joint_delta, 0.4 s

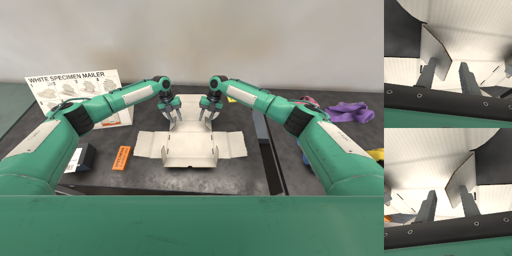R joints 64 20 -78 66 91 -85 45, 625 -70 863, -32 26 -91, -9 -96 -25, 40. L joints 65 23 -81 68 93 -83 44, 625 88 861, -31 -27 -91, 8 -96 26, 40. Torso joints 718. Base. Head 0 55. Camera 129 0 1498, 57 0 -82, 0 -100 0

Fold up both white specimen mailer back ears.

R533396455271531310405500 L530394452275529302405500 B500500500 E500500
